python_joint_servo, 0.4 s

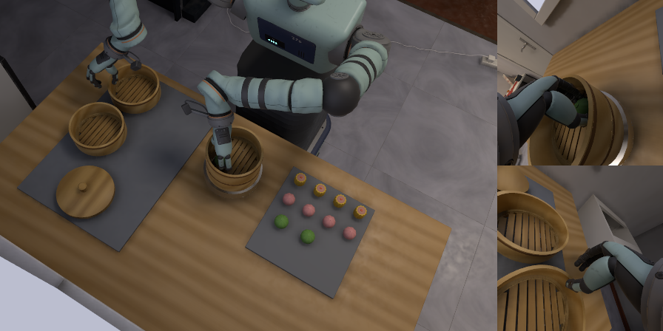R joints 131 100 -114 125 -142 95 -110, 518 -384 888, 0 0 -100, 71 -71 0, 28, tips 13 19 105, 18 60 105, 4 59 105. L joints 134 34 -101 94 126 -114 168, 559 27 899, 0 0 -100, -68 -73 0, 27, tips 13 -18 105, 18 -58 106, 3 -58 105. Torso joints 111. Base. Camera 1006 289 1916, -41 -17 -89, -50 86 7
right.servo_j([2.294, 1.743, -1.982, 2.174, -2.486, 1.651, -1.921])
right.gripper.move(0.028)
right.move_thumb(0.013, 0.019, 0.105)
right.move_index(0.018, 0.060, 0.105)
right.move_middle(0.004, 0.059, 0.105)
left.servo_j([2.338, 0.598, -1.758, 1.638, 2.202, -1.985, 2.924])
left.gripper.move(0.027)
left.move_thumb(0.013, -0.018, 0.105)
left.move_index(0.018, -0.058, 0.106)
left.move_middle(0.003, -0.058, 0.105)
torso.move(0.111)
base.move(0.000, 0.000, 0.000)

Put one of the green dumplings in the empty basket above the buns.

right.move_thumb(0.013, 0.018, 0.104)
right.move_index(0.018, 0.059, 0.105)
left.gripper.move(0.032)
left.move_thumb(0.013, -0.015, 0.105)
left.move_index(0.018, -0.061, 0.106)
left.move_middle(0.003, -0.061, 0.105)
